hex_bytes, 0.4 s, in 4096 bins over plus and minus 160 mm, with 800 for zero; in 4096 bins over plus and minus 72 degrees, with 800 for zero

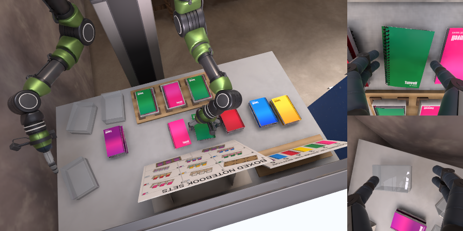R -508 720 154, -19 91 -37, -61 19 77, 102, tips 0 -60 146, 12 59 147, -12 59 146. L 87 851 320, 0 100 0, -98 0 -18, 98, tips 0 58 145, 12 -56 147, -12 -57 146. Base. Camera 881, -5 91 40, 100 6 0

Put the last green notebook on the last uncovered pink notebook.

8008008008008008003098008008008008008008008008008008028128008008003FF8007CB80080083680080083E801800800800
